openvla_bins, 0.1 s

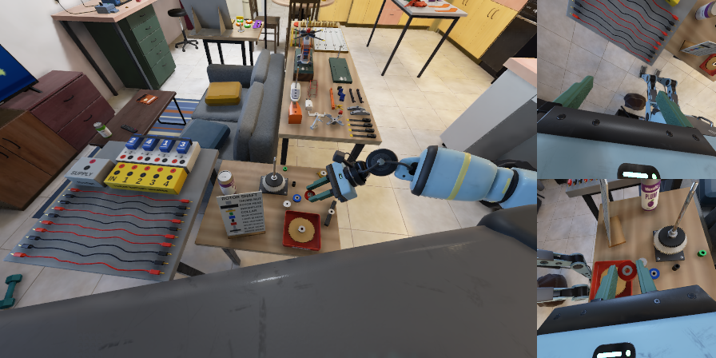R 139 46 573, -74 42 53, -4 -81 58, 33. L -458 28 152, 0 58 82, 99 -13 10, 110. Base. Head -9 55. Camera 651, 0 -57 -82

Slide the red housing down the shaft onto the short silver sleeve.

117 112 128 128 130 130 45 128 128 128 128 128 128 255 128 128 128 128 128
